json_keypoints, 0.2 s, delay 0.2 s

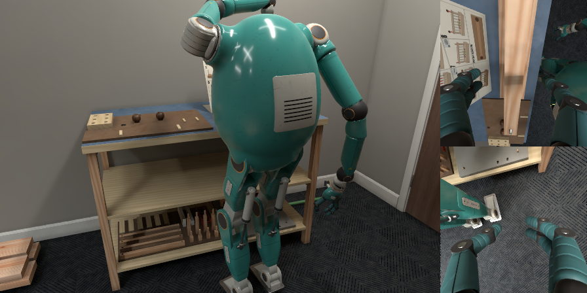R -99 -324 413, 30 13 -94, -24 -95 -21, 39, tips 0 -29 145, 12 28 147, -12 28 147. L 300 -249 1113, 1 -1 -100, -98 19 -1, 109, tips 0 63 146, 12 -63 147, -12 -63 147. Base. Camera -954 673 1237, 82 -43 -37, -47 -88 -1
{"right": {"points": [-135.1, -339.9, 526.5, -91.6, -296.1, 419.4, -106.1, -352.4, 407.0], "thumb": [0.0, -28.8, 145.5], "index": [11.5, 27.7, 146.7], "middle": [-11.5, 27.7, 146.7]}, "left": {"points": [298.9, -247.9, 1233.2, 236.7, -236.6, 1112.6, 363.1, -261.2, 1113.8], "thumb": [0.0, 63.1, 145.6], "index": [11.5, -63.0, 147.3], "middle": [-11.5, -62.6, 146.9]}, "base": [0.0, 0.0, 0.000]}

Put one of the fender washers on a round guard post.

{"right": {"points": [-135.4, -339.7, 526.6, -91.9, -295.8, 419.5, -106.4, -352.3, 407.1], "thumb": [0.0, -28.5, 145.2], "index": [11.5, 28.0, 146.2], "middle": [-11.5, 28.0, 146.2]}, "left": {"points": [321.3, -156.1, 1249.5, 270.9, -147.2, 1129.0, 373.6, -167.1, 1130.0], "thumb": [0.0, 53.1, 145.9], "index": [11.5, -46.4, 146.8], "middle": [-11.5, -45.8, 146.9]}, "base": [0.0, -0.1, 0.000]}
